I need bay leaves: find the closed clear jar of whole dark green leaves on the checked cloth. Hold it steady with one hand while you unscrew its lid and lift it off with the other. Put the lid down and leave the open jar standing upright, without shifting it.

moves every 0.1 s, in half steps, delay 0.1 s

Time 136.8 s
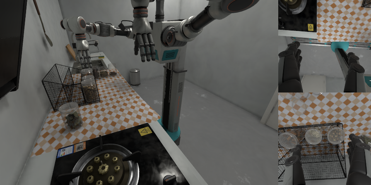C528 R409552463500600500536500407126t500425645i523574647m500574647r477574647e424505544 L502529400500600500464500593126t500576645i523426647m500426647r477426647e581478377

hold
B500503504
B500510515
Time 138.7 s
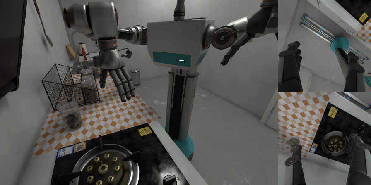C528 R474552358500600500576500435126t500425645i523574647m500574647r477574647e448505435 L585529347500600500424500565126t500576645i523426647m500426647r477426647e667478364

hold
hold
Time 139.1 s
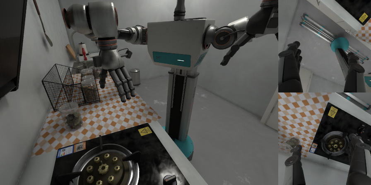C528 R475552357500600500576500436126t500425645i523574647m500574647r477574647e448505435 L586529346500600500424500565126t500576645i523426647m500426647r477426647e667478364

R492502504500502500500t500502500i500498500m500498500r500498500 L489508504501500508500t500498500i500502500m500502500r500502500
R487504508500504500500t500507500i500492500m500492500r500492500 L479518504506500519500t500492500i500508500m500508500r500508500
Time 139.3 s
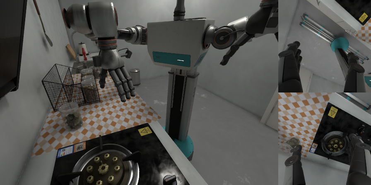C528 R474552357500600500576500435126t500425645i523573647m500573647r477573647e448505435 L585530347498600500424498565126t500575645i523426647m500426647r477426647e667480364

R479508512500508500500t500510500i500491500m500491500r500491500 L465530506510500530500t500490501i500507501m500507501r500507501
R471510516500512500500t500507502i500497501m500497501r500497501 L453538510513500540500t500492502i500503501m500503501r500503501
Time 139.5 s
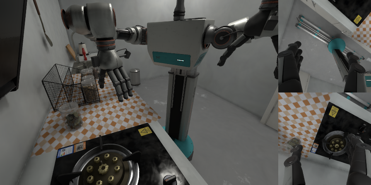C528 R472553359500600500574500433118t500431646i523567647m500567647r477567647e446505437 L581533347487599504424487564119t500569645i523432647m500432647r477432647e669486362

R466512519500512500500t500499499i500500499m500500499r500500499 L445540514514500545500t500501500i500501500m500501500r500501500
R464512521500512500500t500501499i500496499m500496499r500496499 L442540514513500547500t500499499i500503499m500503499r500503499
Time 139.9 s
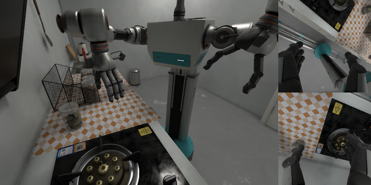C528 R465556363500600500568500426112t500433645i523563647m500563647r477563647e440507442 L568541351454588513434457562114t500567646i523435647m500435647r477435647e672518357

R467510518501512498500t500504501i500498501m500498501r500498501 L428534516508498546500t500497500i500503500m500503500r500503500
R466510519501510498500t500514503i500492502m500492502r500492502 L424534518507498545500t500492502i500505501m500505501r500505501
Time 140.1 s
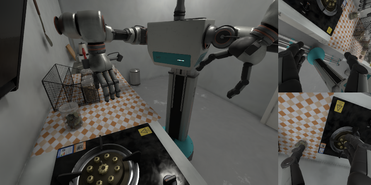C528 R462557364500600500565500424111t500434645i523563647m500563647r477563647e438507443 L562544352443581515440447560112t500566645i523436647m500436647r477436647e670527356

R464510521500512500500t500502500i500499500m500499500r500499500 L420532520505498544500t500481503i500511502m500511502r500511502
R467512520500512500500t500507501i500496500m500496500r500496500 L417532521505498544500t500500499i500501500m500501500r500501500
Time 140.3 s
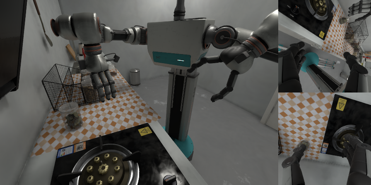C528 R457558367500600500561500421100t500441647i523559648m500559648r477559648e435508447 L551548355428567517452434558101t500560647i523441647m500441647r477441647e665548358

R467512520500512500500t500495498i500503499m500503499r500503499 L413530523505498541500t500494500i500504500m500504500r500504500
R466512519500512500500 L408530523501498538500t500508498i500495499m500495499r500495499
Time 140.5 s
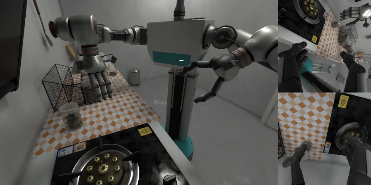C528 R455559369500600500558500419100t500441647i523559647m500559647r477559647e434508448 L543551357420557518460428557096t500557647i523443648m500443648r477443648e663554359

R466510519500512500500 L400530523499498534500i500496499m500496499r500496499
R466510519500512500500t500498499 L396530525499498532500
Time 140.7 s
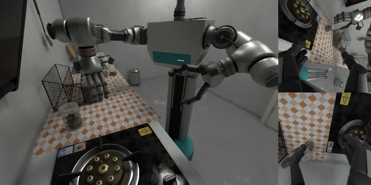C528 R451560371500600500554500416105t500437646i523561647m500561647r477561647e432509451 L533554359413546518471423556100t500559646i523441647m500441647r477441647e657564361

R466510519500510500500 L394528525498498529500t500503499
R464510518500510500500 L394526525496498525500
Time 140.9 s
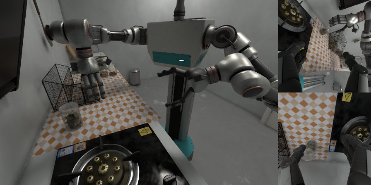C528 R446561374500600500550499413107t500437645i523561647m500561647r477561647e429510455 L518557363407533517482419556106t500562646i523439647m500439647r477439647e644579364

R465510516500512500500 L394526525493498520500
R464512515500512500500 L392528527488498516500
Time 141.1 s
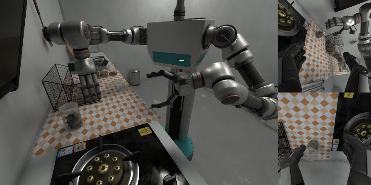C528 R443562375500600500547499412107t500437645i523561647m500561647r477561647e428510456 L509559365405527516487419557106t500563645i523439647m500439647r477439647e639583365

R464512515502512501500 L392530524486498512500
R465510514502512501500 L392534524486498509500
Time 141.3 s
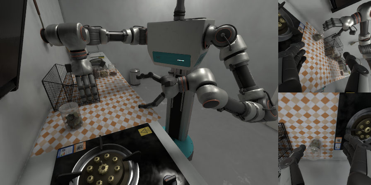C528 R439564377500600500543500410107t500437645i523561647m500561647r477561647e426511458 L497561368404522515491421561107t500563645i523439647m500439647r477439647e628589367

R465510514500512500500 L394540521482500507500e408532523
R463510512500512500500 L397546521479500504500
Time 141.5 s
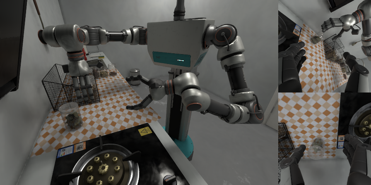C528 R436565378500600500539500408107t500437645i523561647m500561647r477561647e425512460 L486565371403519514494424565107t500563645i523438647m500438647r477438647e617593369

R463508510500512500500 L400552520476500502500
R461508508500512500500 L403554520472500501500
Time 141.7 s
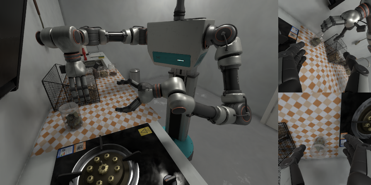C528 R430566380500600500533500406107t500437645i523561647m500561647r477561647e424513463 L471571374402518512496431572107t500563645i523438647m500438647r477438647e603596372

R461508508500512500500 L408560516469500502500
R461508506500512500500 L411564516467500500500
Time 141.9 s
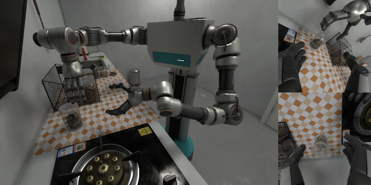C528 R427567381500600500530500405107t500437645i523561647m500561647r477561647e423513463 L463575376402518511497437578107t500563645i523438647m500438647r477438647e599596373

R462508504500510500500 L416564512463498500500
R462508501499510502500 L424564511458498499500
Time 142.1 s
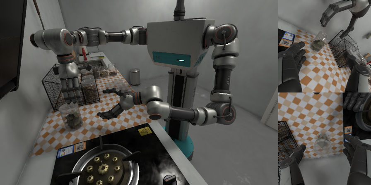C528 R422568382501600500525500403107t500437645i523561647m500561647r477561647e423514464 L451583379402518508498451587107t500563645i523438647m500438647r477438647e588596375

R462508501499512502500 L436560509454500501500
R461508498500512500500 L445554507453500503500
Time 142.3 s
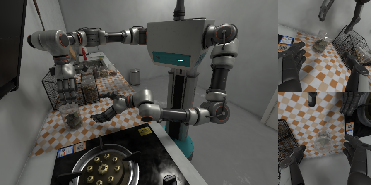C528 R419568382500600500522500402107t500437645i523561647m500561647r477561647e423514464 L445588380402518506498462592107t500563645i523438647m500438647r477438647e585595375

R462506497500512500500 L459544502454498501500
R468506496499510502500 L472532501459498502500
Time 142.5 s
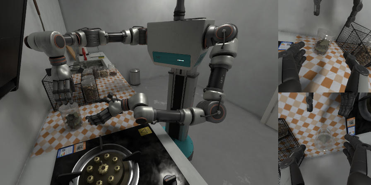C528 R413569381501600500516500401107t500437645i523561647m500561647r477561647e423514464 L439594381402517502498482598107t500563645i523438647m500438647r477438647e579593375

R475504496499508502500 L484520501469500502500
R485502496 L493512500479500502500
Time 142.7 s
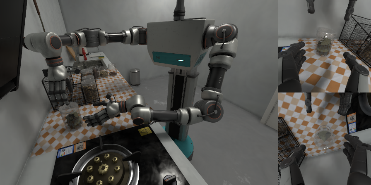C528 R410570381500600500513500401107t500437645i523561647m500561647r477561647e423515463 L437596381401516499499495600107t500563645i523438647m500438647r477438647e577593375

R494500498500502500500 L498506499490500500500
hold
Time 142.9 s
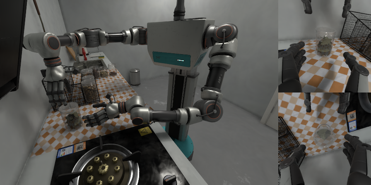C528 R410570381500600500512500401107t500437645i523561647m500561647r477561647e424515463 L436596381401515499499499600107t500563645i523438647m500438647r477438647e577593375

L500500500498500499500
hold
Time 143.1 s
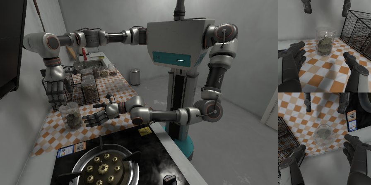C528 R410570381500600500512500401107t500437645i523561647m500561647r477561647e424515463 L436596381401516499499500600107t500563645i523438647m500438647r477438647e577593375

hold
R498506499t500504500i500498500m500498500r500498500 L481504498t500496500i500503500m500503500r500503500
